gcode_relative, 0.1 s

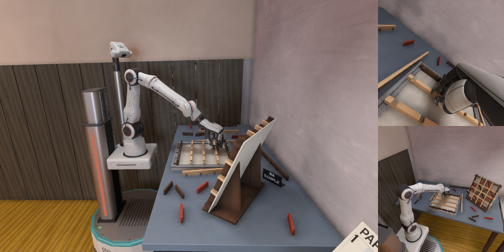R 611 -151 44, 9 -2 -100, 100 -1 9, 4, tips 21 54 176, 34 79 177, 9 79 178, -15 61 80, -31 59 72. Base. Camera 504 -1375 554, -4 96 -29, 100 3 -3

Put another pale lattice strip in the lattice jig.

G91 G1 X0.0 Y0.0 Z0.0 A0.0 B0.0 C0.0 S0.0
M100 (thumb) -1.0 -12.1 3.5
M100 (index) 1.5 6.6 2.1
M100 (middle) 0.4 7.1 2.6
M100 (ring) 1.4 -0.5 0.4
M100 (little) -1.7 0.1 0.0
